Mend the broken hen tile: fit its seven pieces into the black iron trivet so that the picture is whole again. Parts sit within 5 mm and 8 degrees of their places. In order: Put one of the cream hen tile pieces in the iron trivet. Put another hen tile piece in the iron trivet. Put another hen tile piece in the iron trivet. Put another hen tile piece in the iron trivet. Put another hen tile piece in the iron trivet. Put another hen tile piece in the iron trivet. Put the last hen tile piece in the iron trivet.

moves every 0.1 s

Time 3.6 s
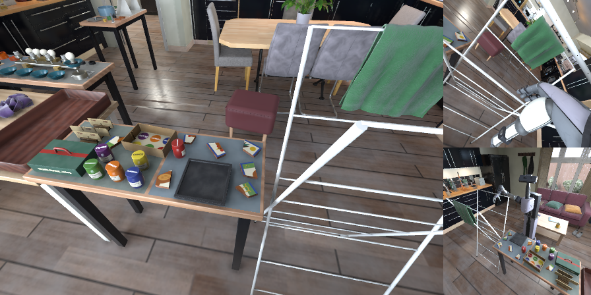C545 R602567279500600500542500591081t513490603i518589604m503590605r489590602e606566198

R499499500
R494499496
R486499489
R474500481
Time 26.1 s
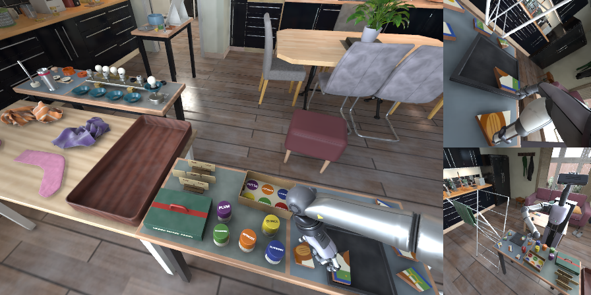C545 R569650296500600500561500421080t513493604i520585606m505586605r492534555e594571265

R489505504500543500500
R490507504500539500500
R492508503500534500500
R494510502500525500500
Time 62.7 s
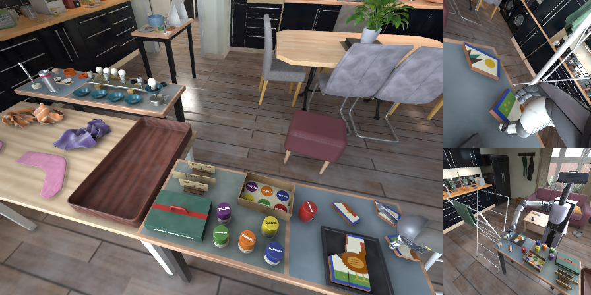C545 R642659303500600500599500511046t513509604i520568605m505567605r492534552e600560253

R490479492500470500500t500515498m500492499r500500498
R487482489500462500500
R484487487500458500500r500500498
R482490486500456500500
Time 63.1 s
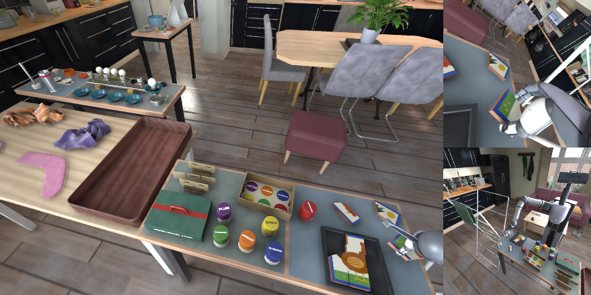C545 R639654300500600500589500546046t513509604i520568605m505567605r492534550e603553243

R482492486500455500500
R482494487500455500500r500501498
R482496486500455500500
R483497486500455500500
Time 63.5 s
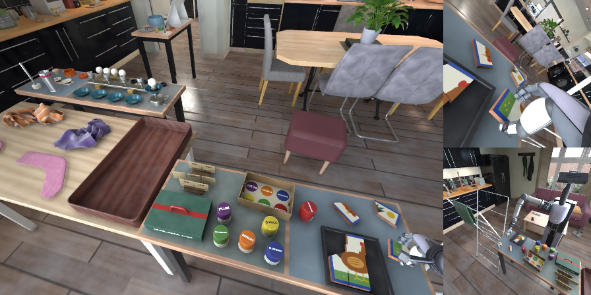C545 R632652295500600500548500588046t513509604i520568605m505567605r492535547e605551230

R483498486500455500500
R483498486500456500500r499501499
R483498486500456500500e502504492
R483499486500455500500
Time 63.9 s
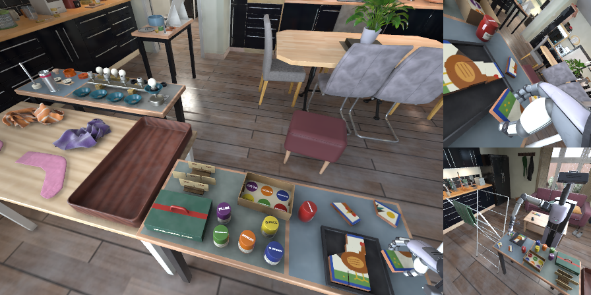C545 R627652291500600500498500600046t513509604i520568605m506567605r491536546e606552224

R483499487500455500500
R483499486500455500500
R482499486500456500500
R482499486500456500500
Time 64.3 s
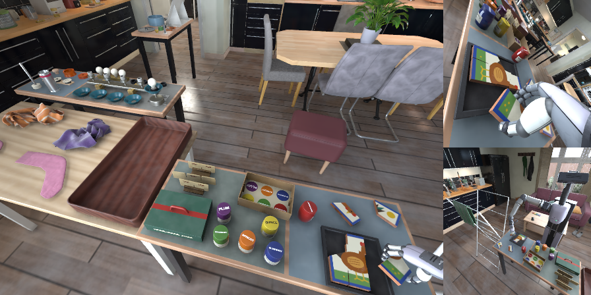C545 R622652287500600501453500588046t513509604i520568605m506567605r491536546e607554225

R482500486499455500500
R483500487499456500500
R485500488500459500500
R486501490500465500500
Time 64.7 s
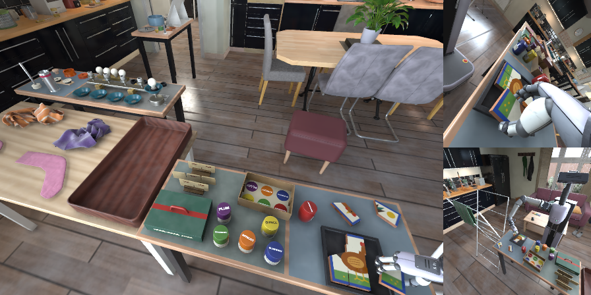C545 R616652282500600501413500549046t513509604i520568605m506567605r491536546e607557229

R489502492500474500500
R492504494500482500500
R495503497
R498502498500496500500
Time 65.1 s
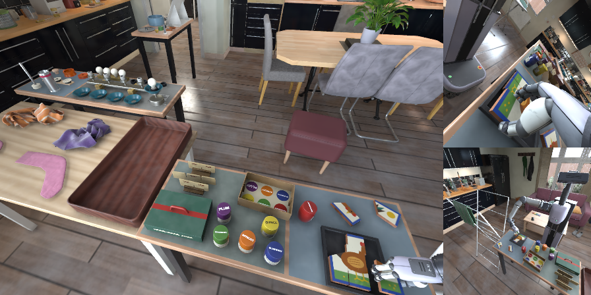C545 R614653280500600501405500530046t513509604i520568605m506567605r491536546e607558232

R498500499
hold
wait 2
R499500500
R499502500t502515498
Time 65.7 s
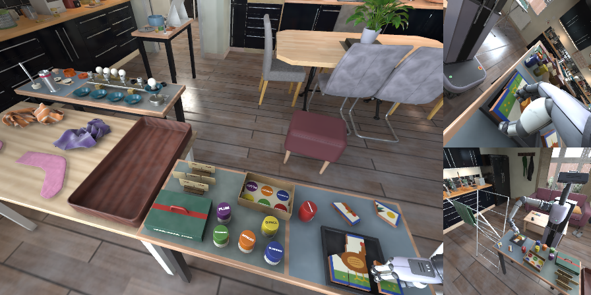C545 R614654280500600500405500530046t513509604i520568605m506567605r491536546e607558233

R499504500499499500500
R499504500
R499505500
R499505500500500500500
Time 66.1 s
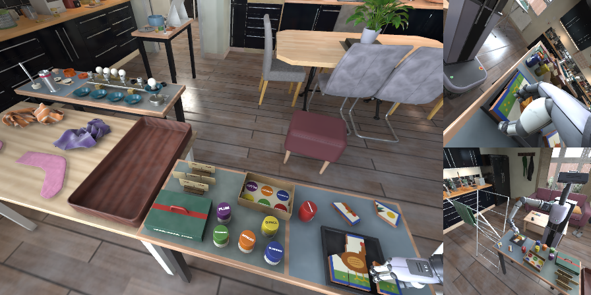C545 R614655280500600500404500529046t514509604i520568605m505567605r491536546e607559234

R499505500
R499504500
hold
hold
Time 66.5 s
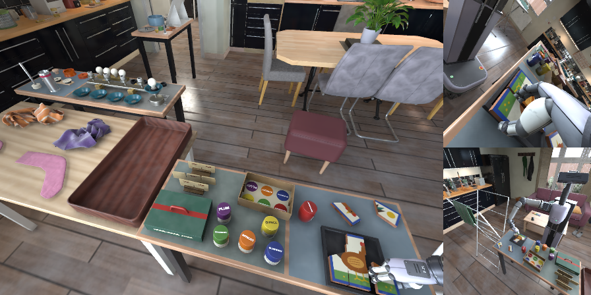C545 R614657280500600500404500529046t514509604i520568605m505567605r491536546e607560234

hold
R499500500t500512499i499495500m500494499
Rt500504500i500498500m500498500
Rt500499500i500501500m500501500
Rt500498500i500502500m500502500
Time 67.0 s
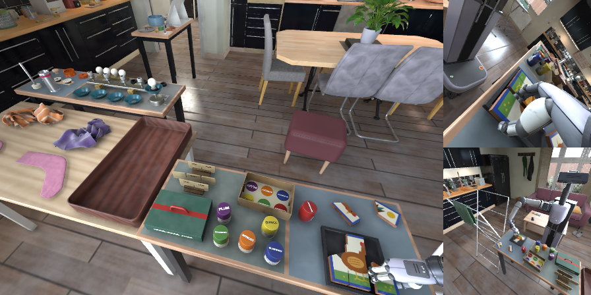C545 R614657280500600500404500529047t514508604i520568605m506568605r491536546e607561234

R499498499502500504500t500497500i500503500m500503500
R500496500503500508500t500497500i500503500m500503500
R500495500503500510500i500503500m500503500
R499496502503500509500t500499500r500499504
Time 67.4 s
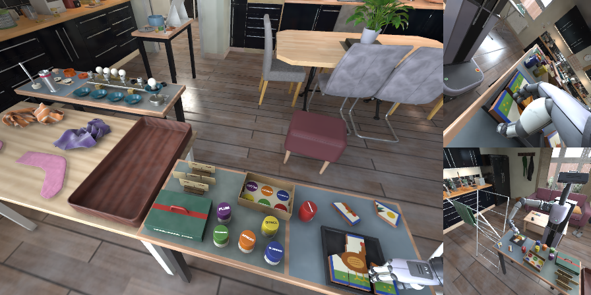C545 R614657280493600502405492529054t514505604i520572605m506571605r491536546e608563234

R495498503t499500500i500501500m500502500r501497505
R491499503t499501500r501498506
R489499502r500499505
R490499501
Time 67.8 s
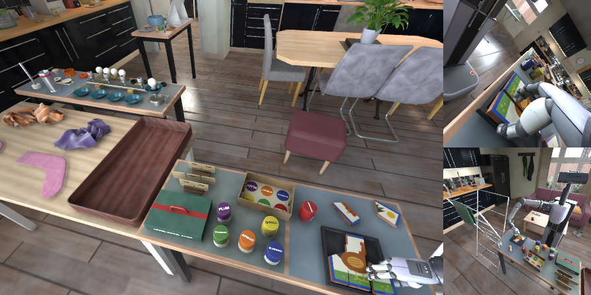C545 R612656281488599504405487529056t513505604i520573605m506573605r492534552e608564234

R493498501r500500502
R496495501499500498500
R498490501498500495500r500500501e497485501
R498486500497500492500r500500501
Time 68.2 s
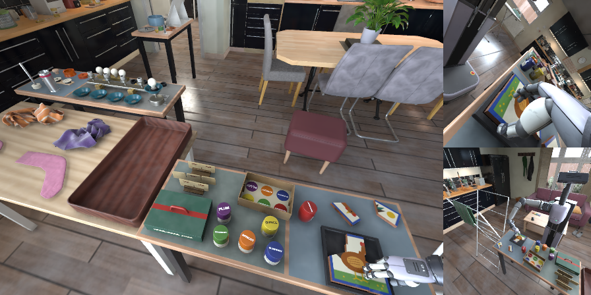C545 R610655281490599503405489529055t513505604i520573605m506573605r492534554e608562233

R498485500497500491500
R498486500498500492500
R499491499499500494500
R499495500
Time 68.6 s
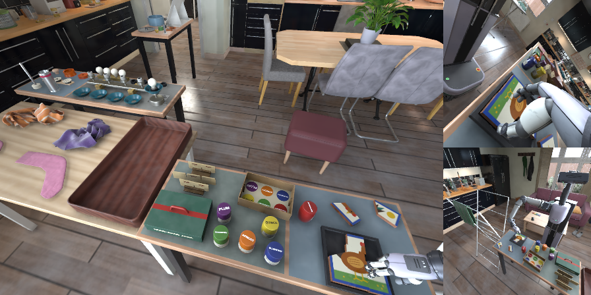C545 R610651281499600500404499530055t513505604i520573605m506573605r492534555e606555233

R499498500
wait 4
R498499501
hold
hold
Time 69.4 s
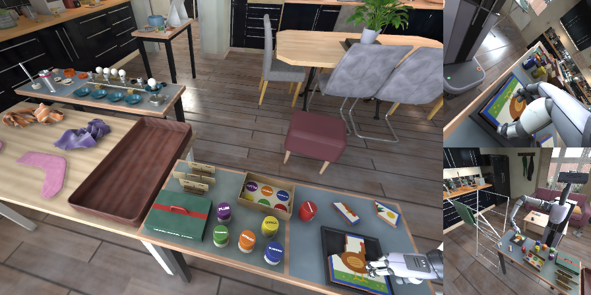C545 R610651281500600500404500529055t513505604i520573605m506573605r492534555e606555233

hold
hold
R499499505500507500500t500499500i500501500m500501500
R500498512500516500500
R500497520500527500500
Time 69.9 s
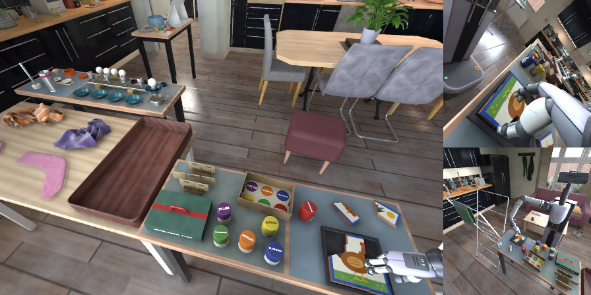C545 R610651282500600500406500533056t513505604i520573605m506573605r492534555e606554233

R501497525500534500500
R501497529500540500500
R501498531500543500500
R501498532500545500500
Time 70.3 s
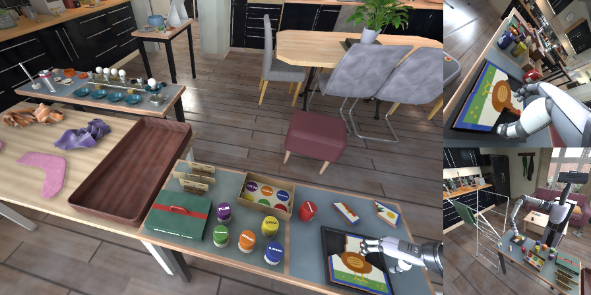C545 R611650292500600500430500572057t513505604i520574605m506574605r492534555e606553232

R502498533500545500500
R502498533501545500500
R502499533501545500500
R501500533501545500500
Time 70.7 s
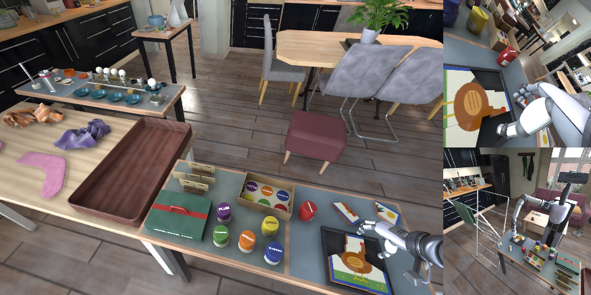C545 R612650303500600500476500597057t513505604i520574605m506574605r492534555e604551235

R501500533500545500500
R501500533500545500500
R501501533500545499500e484497537
R502502532500545499500e481500541
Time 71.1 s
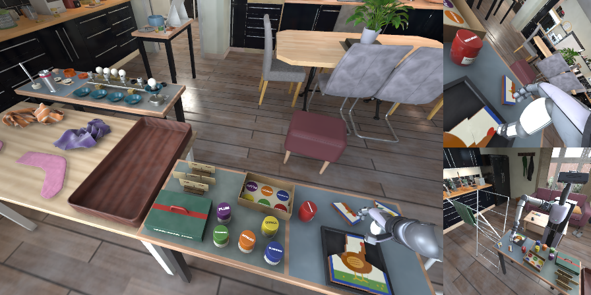C545 R613650315499600500529500596057t513505604i520574605m506574605r492534555e600549245

R502503532500545499500e476502546
R502505532500545499500e471506550
R501507532500544499500e469512549
R500510529500541500500e472519543
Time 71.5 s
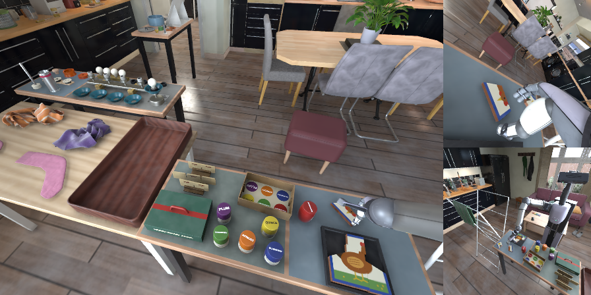C545 R614652325500600500573500568057t513505604i520574605m506574605r492534555e591550261

R499513524501535500500
R499516516501525500500
R498516509500515500500
R499512504
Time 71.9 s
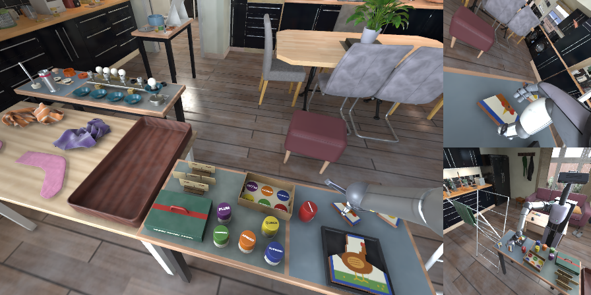C545 R614657332500600500591500541057t513505604i520574605m506574605r492534555e586558270

hold
hold
hold
hold
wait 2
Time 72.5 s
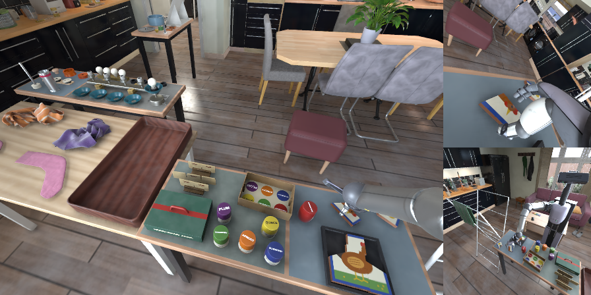C545 R614659332499600500592501539057t513505604i520574605m506574605r492534555e585560272

R499498499
hold
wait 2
R499504500
R499509500501500499500
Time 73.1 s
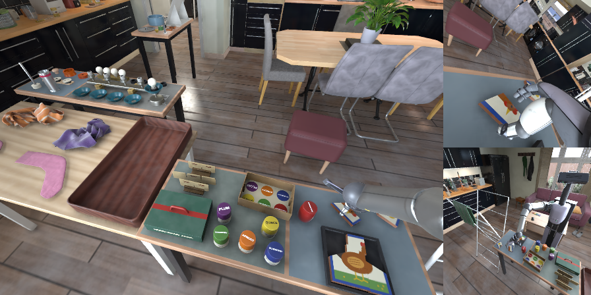C545 R614658332499600500592501539057t513505604i520574605m506574605r492534555e585560271

R499512500
R499510500
R499506500
hold
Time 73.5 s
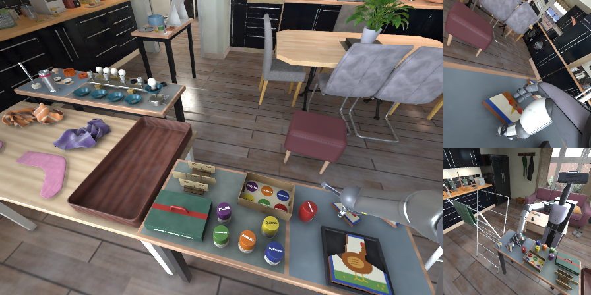C545 R614662332500600501592500539057t513505604i520574605m506574605r492534555e585563273

hold
hold
Rt500505500i500496500m500496500
R498499499t500512500i500488500m500488500
Rt500508500i500491500m500491500
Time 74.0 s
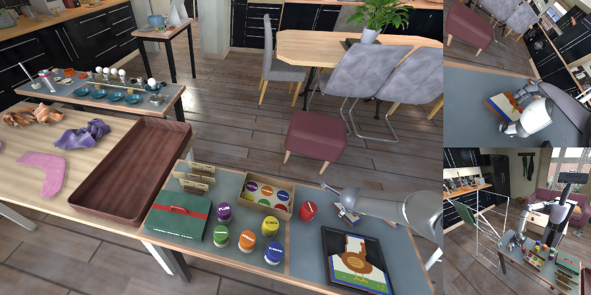C545 R614663332500600501592500539044t513511605i520567605m506567606r492534555e585563273

Rt500505500i500498500m500498500
R499499500t501509499i499498500m499498499r500500498
Rt501515498i499495499m499496498
Rt501513498m500494498r500500497
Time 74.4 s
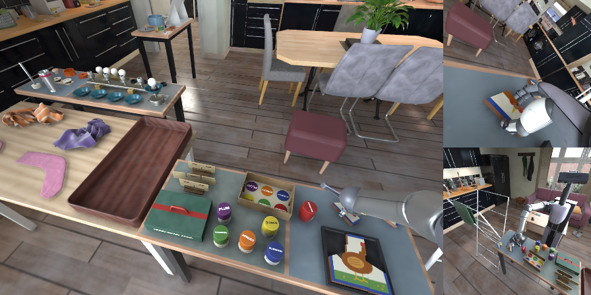C545 R614663332500600501592500539040t513514604i520567605m505567605r492534553e585563273

R499498499t500514498i500491499m500492498
R499493499r500500498
R499487498500498500500r500500498
R499481496500491500500i499492499r500500498
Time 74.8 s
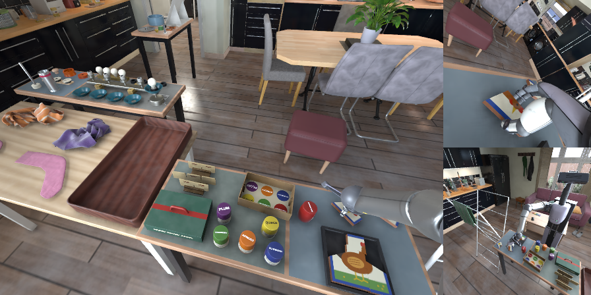C545 R614661332500600501592500540040t512513605i520566605m505566605r492534551e585562272

R500478492500482500500
R501478487500471500500m500493499r500501498
R502481482500464500500
R501486479500459500500
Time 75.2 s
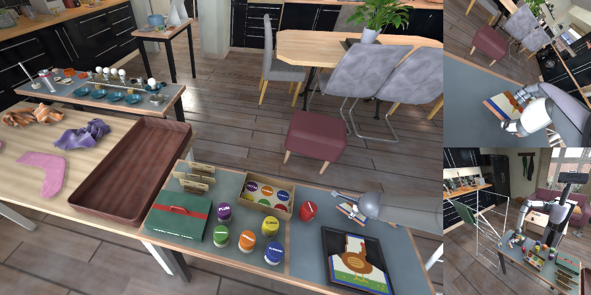C545 R615654328500600501574499568040t512513605i520566605m506566605r492535549e589554265

R501490478499457500500r500501498
R501493477499457500500
R501494477500456500500
R502496477500457500500
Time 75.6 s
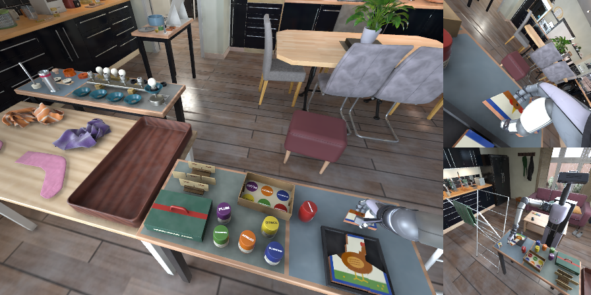C545 R616652321500600500531500595040t512513605i520566605m506566605r492535547e598551253

R502497477500457500500
R503498477500457500500
R502498477500457500500e510510484
R502499477500456500500e507511490
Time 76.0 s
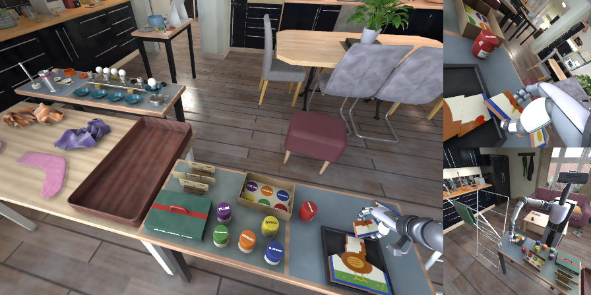C545 R617652314500600500487500599040t512513605i520566605m506566605r492535547e603554244

R502499477500456500500
R502499477500457500500
R502499477500457500500
R502499477500457500500
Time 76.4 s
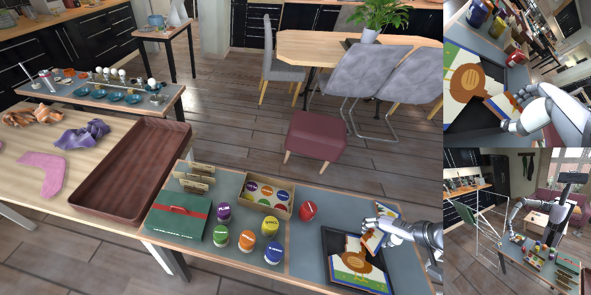C545 R618652306500600501435500576040t512513605i520566605m506566605r492535547e604559243

R502500478500457500500
R502500479499461500500
R501501482499466500500
R500502486499475500500
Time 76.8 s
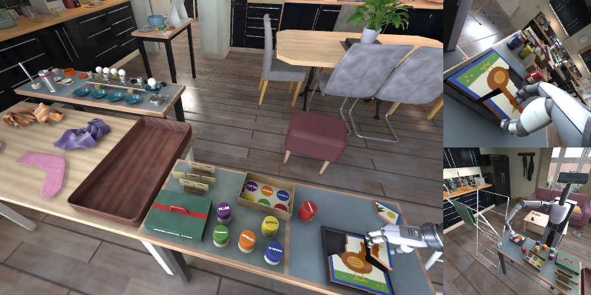C545 R619652299500600500411500545040t512513605i520566605m506566605r492535547e604564246

R499503491500483500500
R499503495500491500500
hold
Rt502514498r500501500
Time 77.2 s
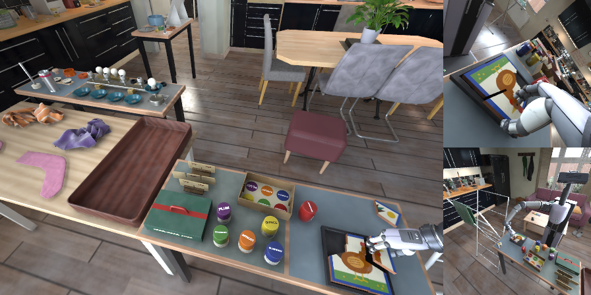C545 R619653297500600500405500530040t512513605i520566605m506566605r492535547e604566248

hold
R499498500500500500500
hold
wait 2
R499500499
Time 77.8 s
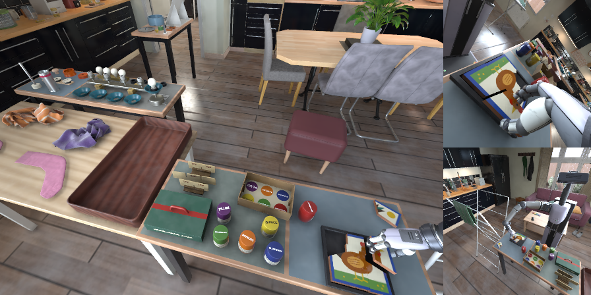C545 R619653297500600500405500530040t513513605i520566605m506566605r491536547e604566248

R500502498
R500503498
R500504499500499500500
R499504499
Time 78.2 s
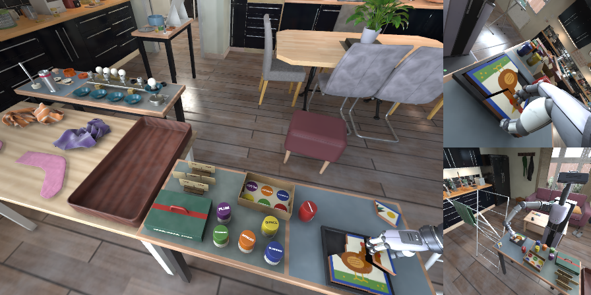C545 R619655297500600500405500530040t513513605i520566605m506566605r491536547e604567248

R499504500
R499504500
R499503500
R498502499
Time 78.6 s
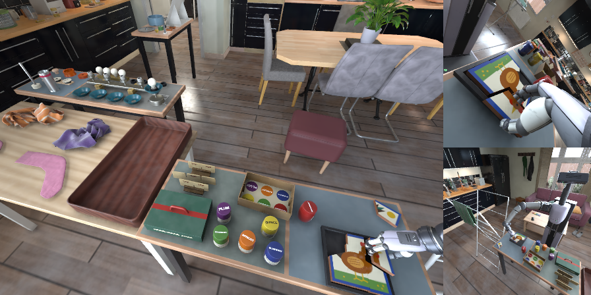C545 R620656297500600500404500529040t513513605i520566605m506566605r491536547e604569249

hold
hold
R499499500t500515497
hold
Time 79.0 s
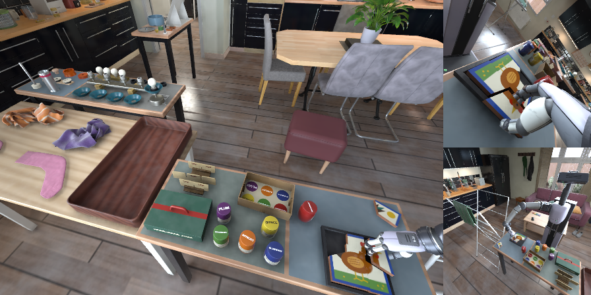C545 R619657297500600500404500529040t513513605i520566605m506566605r491536547e604569249

hold
Rt500511498i500494499m500495499
R499500499t500504500i500498500m500498500
Rt500499500i500501500m500501500
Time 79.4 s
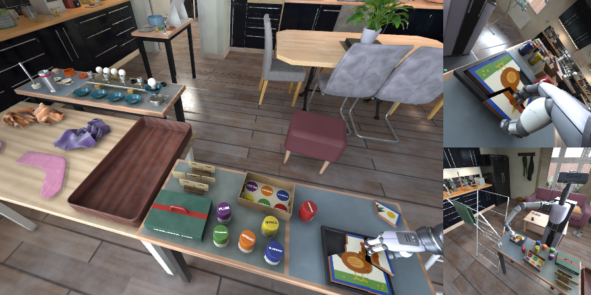C545 R619657297500600500404500529041t512513604i520566605m506566606r491536547e604569249

Rt501498500i500502500m500502500
R500497499502500504500t501497500i500504500m500504500
R500496499503500509500
R500496500503500511500t500497500
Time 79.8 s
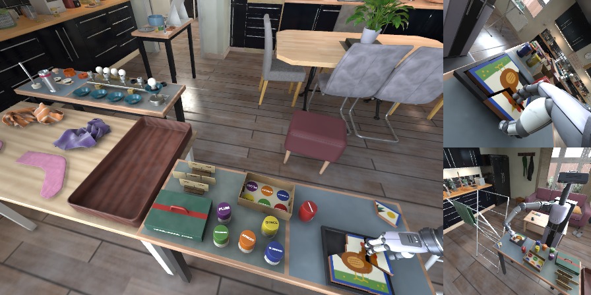C545 R620657297496600502404496529047t513510605i520570605m506569606r491536547e604571248

R499496500503500510500i499500500r500499504
R496497501t500499500r500498505
R493498502r500498506
R491499502r500499504
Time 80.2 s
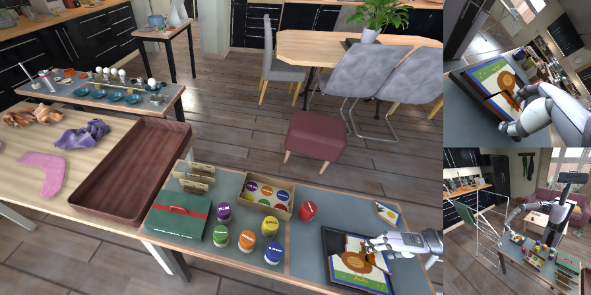C545 R618656297487599504405486529049t513508604i519570605m506570606r492534553e604574249

R491499503i501500500r500499503
R492499502r500500502
R493499502
R495497501r500500501
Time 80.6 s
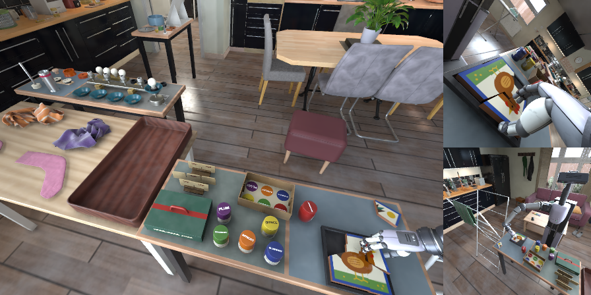C545 R616656298487599504405486529049t513508604i520570605m506570606r492534555e604573249

R497495500499500498500
R497490499498500494500
R497486499497500491500
R497484500497501490500
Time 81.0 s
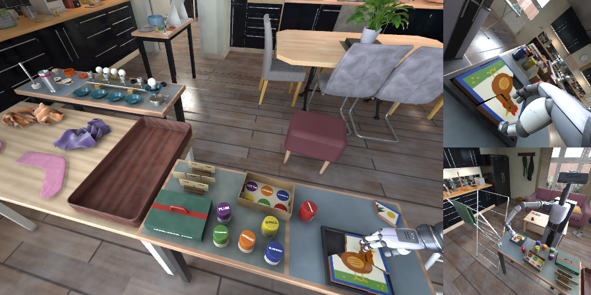C545 R616653298494600502405493529049t513508604i520570605m506570606r492534555e604568248

R498486500498500491500
R498491500499500494500
R499495500
hold
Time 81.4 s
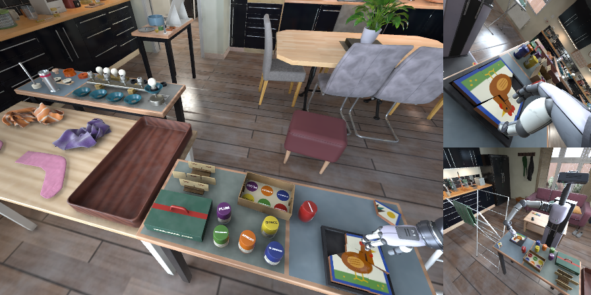C545 R616650298500600501405500530049t513508604i520570605m506570606r492534555e604562247

hold
hold
R501502487502500511500
R503504475505500520500
R504508475505500519500
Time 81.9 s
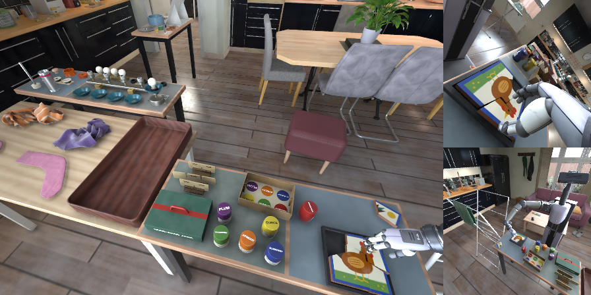C545 R616651295491600502405490529049t513508604i520570605m506570606r492534555e606566244

R502510484504500511500
R499511495
R497510500
R495507501
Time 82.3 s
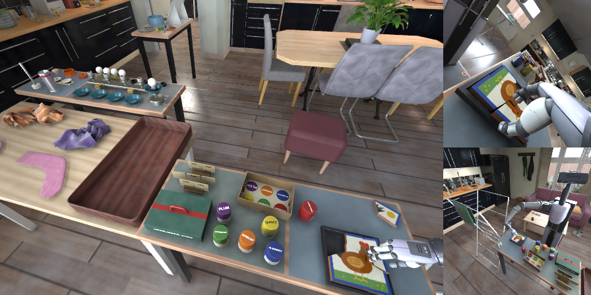C545 R616654291481598506406480529049t513508604i520570605m506570606r492534555e606572243

R494504501
R493501501
R492499501
R494497501499500499500
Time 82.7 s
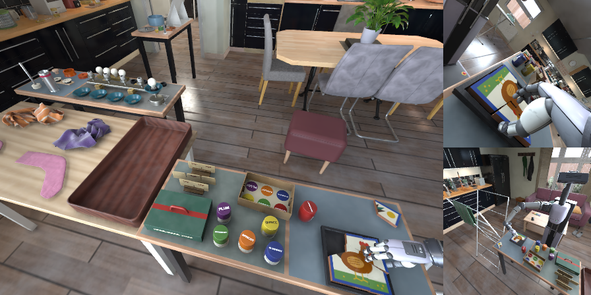C545 R614656292481598506406480529049t513508604i520570605m506570606r492534555e606572243

R496495501499500496500
R497490500498500492500
R497486501496500487500
R497484500496500486500
